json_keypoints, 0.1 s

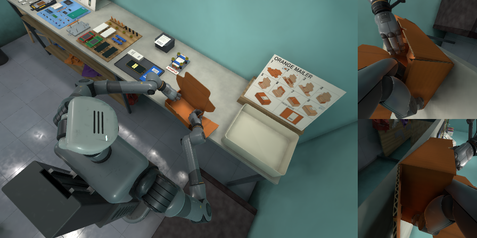R 583 -132 836, 86 -15 -48, 16 99 -1, 0, tips 14 40 122, 24 55 124, 6 55 124, -13 55 120. L 602 84 834, 59 -7 -81, 11 99 0, 5, tips 15 -37 122, 24 -57 123, 6 -60 122, -14 -60 121. Base. Camera 55 -236 1775, 41 19 -89, 59 -80 10
{"right": {"points": [479.4, -114.6, 893.9, 581.4, -142.2, 836.2, 584.7, -122.4, 836.0], "thumb": [14.3, 40.4, 122.1], "index": [24.2, 55.3, 124.0], "middle": [5.6, 54.8, 123.7], "ring": [-13.3, 54.6, 120.2]}, "left": {"points": [531.5, 92.7, 930.3, 603.4, 96.7, 833.5, 600.6, 72.2, 833.5], "thumb": [14.7, -37.2, 121.7], "index": [24.4, -57.0, 123.3], "middle": [5.6, -59.8, 122.1], "ring": [-13.7, -59.8, 121.5]}, "base": [0.0, 0.0, 0.000]}

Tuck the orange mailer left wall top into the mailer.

{"right": {"points": [477.7, -121.7, 873.8, 582.6, -147.4, 820.6, 585.5, -127.6, 820.4], "thumb": [18.8, 56.9, 115.7], "index": [23.3, 45.4, 120.0], "middle": [5.6, 52.0, 121.7], "ring": [-13.3, 54.3, 120.1]}, "left": {"points": [531.7, 89.2, 926.4, 605.9, 89.9, 831.6, 603.4, 70.1, 831.7], "thumb": [19.6, -61.2, 111.7], "index": [23.4, -44.0, 118.3], "middle": [5.6, -57.4, 122.0], "ring": [-13.7, -55.0, 119.3]}}
